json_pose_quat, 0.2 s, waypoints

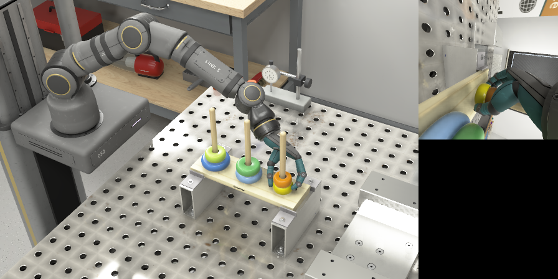R 699 13 134, 19 -68 -71, 96 28 0, 42, tips 13 12 105, 18 67 105, 3 65 105. Base. Camera 1154 -917 1114, -45 63 -63, 84 53 -6
{"arm": {"position": [0.699, 0.013, 0.134], "rotation": [0.305, 0.555, 0.738, -0.231], "gripper": 0.042, "thumb": [0.013, 0.012, 0.105], "index": [0.018, 0.067, 0.105], "middle": [0.003, 0.065, 0.105]}, "base": [0.000, 0.000, 0.000]}

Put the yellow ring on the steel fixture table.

{"arm": {"position": [0.699, 0.012, 0.142], "rotation": [0.305, 0.555, 0.739, -0.231], "gripper": 0.027, "thumb": [0.014, 0.026, 0.103], "index": [0.018, 0.057, 0.104], "middle": [0.003, 0.059, 0.104]}, "base": [0.001, 0.000, 0.000]}
